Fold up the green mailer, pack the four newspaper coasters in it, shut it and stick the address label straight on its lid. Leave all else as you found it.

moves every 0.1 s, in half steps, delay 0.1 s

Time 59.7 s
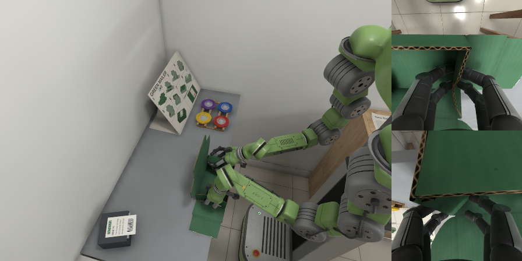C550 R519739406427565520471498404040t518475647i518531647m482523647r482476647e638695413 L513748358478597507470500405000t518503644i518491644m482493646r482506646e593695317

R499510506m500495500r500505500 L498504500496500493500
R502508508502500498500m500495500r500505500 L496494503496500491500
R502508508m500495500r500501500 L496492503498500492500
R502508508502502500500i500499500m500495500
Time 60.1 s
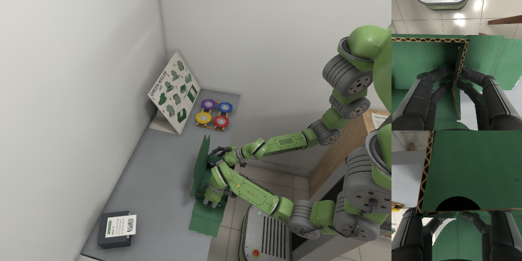C550 R519741407427566520472499404042t518473647i518531647m482518647r482480647e639695413 L512747358486599505471500404000t518504645i518492645m482493646r482505646e589695319

R503508505m500495500 L502496500t501473482i500539472r500461470
R505506505m500495500
R505504505498496500500t500503499i500496499m500496499r500504499
R503502504492488502500t500516495i500478494m500480490r500522491
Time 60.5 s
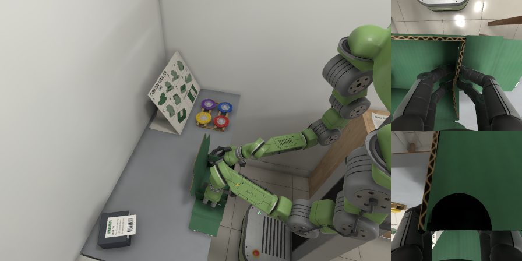C550 R519742408427565521472499404042t518473647i518532647m482514647r482480647e639695413 L512747359486599505471501404000t518504645i518492645m482493646r482505646e588694319

R503502504482478504500t500527489i500462485m500466479r500536481
R503500505475468507500t500528486i500458479m500461472r500541474
R503498505471466510500t500520490i500467483m500463475
R503496504473470509500t500517491i500471484m500464474r500537477
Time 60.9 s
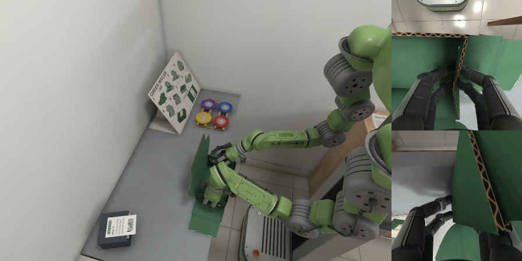C550 R519743409424564498489484402009t518488642i518514643m482509644r482488643e643694410 L512747358486599505471500404000t518504645i518492645m482493646r482505646e588694319

R500492500481476508500t500514493i500483491m500464475r500534479
R500494498489484506500t500513494i500483491m500464475r500532481
Rm500463474
Rt500514493i500480488m500461471r500533480 Lr500461472
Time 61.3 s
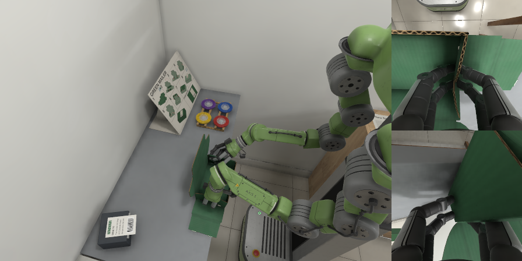C550 R519742409422559481503473404005t519490641i518511642m482509645r482489643e643694405 L512747358486599505471501404000t518505645i518492645m482493646r482505646e588694319

Rr500534479
R503500493504502497500t500510495i500486492m500468479r500528485 L502502502500500502500t500477486i500534477m500534478r500466478
R502502491513516495500t500504499i500494497m500475486r500521491 L502508502501500504500t500482490i500528484m500527485r500473485
R502502491522526496500t500500501i500500499m500480489r500515494 L504512501502500508500t500486493i500523488m500521489r500478489
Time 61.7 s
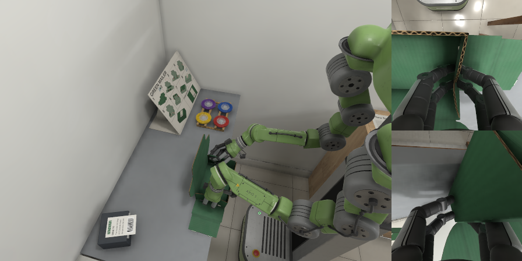C550 R519742409422560483502475403005t519490642i518511642m482509645r482489643e643694405 L512747358486599505471500404000t518505645i518492645m482493646r482505646e589694319

R502500491526530499500t500497501i500504501m500484492r500512496 L506516499502500510500t500488494i500519491m500517492r500481491
R502504491527530503500t500497501i500507502m500487493r500509497 L505522497504500509500t500490495i500516492m500515493r500484492
R501508496522526506500t500496501i500504501m500489494r500508497 L505526495504502507500t501491496i500514494m500513494r500486494
R500512498516518507500t500496501i500503500m500490495r500507497 L505528495501502506500t501493497i500513495r500485493
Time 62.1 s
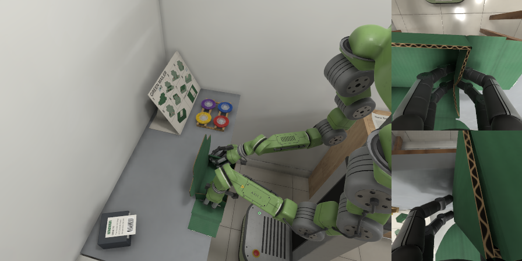C550 R520743409422561514478494403013t519486643i518515643m482508645r482488645e644693412 L513748358479597507471501404000t518505645i518492645m482492646r482506647e592695317

R500520500512510508500i500502500m500493497 L505530497i500512496m500512494r500486494
R500526502510508508500r500506498 Lt501494498r500487494
R500526502506506507500i500503501m500494498r500505498 Lt501495498i500511497m500511495
R496502501498498498500i500502501 L496502501
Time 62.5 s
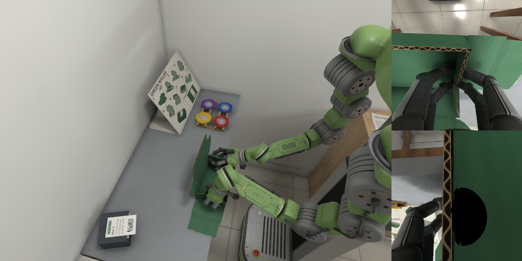C550 R519744409420556524471500404018t519483644i518517643m482509645r482488644e642695414 L513748358477597508470500405000t518505645i518492645m482492646r482506647e593695316

hold
Lr500488494
hold
hold
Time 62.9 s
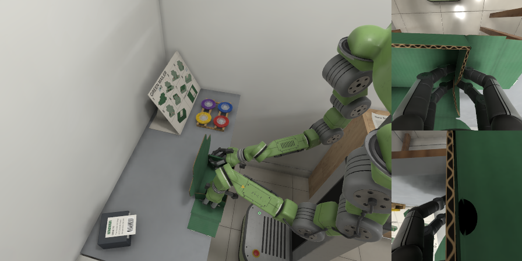C550 R519744409422558521473499404020t519483644i518519644m482509645r482487645e642695414 L512747359478597507470500405000t518506645i518492646m482492647r482506647e593695317

Rt500499501
Rm500494498
Ri500501500r500505498 Li500509496m500511495r500489495
Rm500495498
Lt500494498
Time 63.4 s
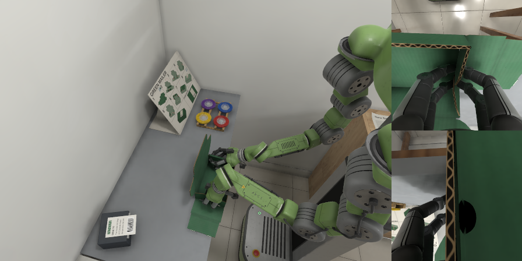C550 R519744409421557522473499404022t519482645i518520644m482509645r482487645e642694414 L512747359477597507470500405000t518506645i518492645m482492647r482506647e593695317

hold
Rr500504499
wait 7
Lm500510496r500490496
hold
hold
hold
hold
hold
R500492500503502504500 L504504497t500496498i500507497m500507497r500493497
R500484498503504505500t500499500i500501500m500500499r500501499 L505502497t500499499i500502499m500502499r500498499
R500482498503504505500t500498501i500501502m500507501r500495501 L507500494t500501500i500499500m500499500r500501500
